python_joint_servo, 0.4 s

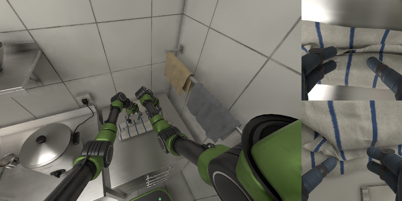R joints -5 32 64 -41 -104 -95, 626 -240 330, -14 0 -99, 0 100 0, 44, tips 0 -31 146, 12 30 147, -12 30 146. L joints -22 42 46 40 -80 111, 627 -86 330, -14 0 -99, 0 -100 0, 44, tips 0 31 145, 12 -30 146, -12 -30 147. Torso joints 698. Base. Head -20 48. Camera 110 -28 1115, 63 -23 -75, -34 -94 0
right.servo_j([-0.091, 0.561, 1.112, -0.707, -1.813, -1.651])
right.gripper.move(0.044)
right.move_thumb(0.000, -0.031, 0.146)
right.move_index(0.012, 0.030, 0.147)
right.move_middle(-0.012, 0.030, 0.146)
left.servo_j([-0.389, 0.736, 0.807, 0.697, -1.400, 1.935])
left.gripper.move(0.044)
left.move_thumb(0.000, 0.031, 0.145)
left.move_index(0.012, -0.030, 0.146)
left.move_middle(-0.012, -0.030, 0.147)
torso.move(0.698)
base.move(0.000, 0.000, 0.000)
head.move(-0.347, 0.838)

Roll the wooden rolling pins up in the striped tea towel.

right.servo_j([-0.080, 0.487, 1.176, -0.701, -1.725, -1.590])
right.gripper.move(0.032)
right.move_thumb(0.000, -0.026, 0.145)
right.move_index(0.012, 0.024, 0.146)
right.move_middle(-0.012, 0.026, 0.146)
left.servo_j([-0.434, 0.676, 0.858, 0.665, -1.287, 1.902])
left.gripper.move(0.032)
left.move_thumb(0.000, 0.025, 0.145)
left.move_index(0.012, -0.026, 0.146)
left.move_middle(-0.012, -0.024, 0.147)
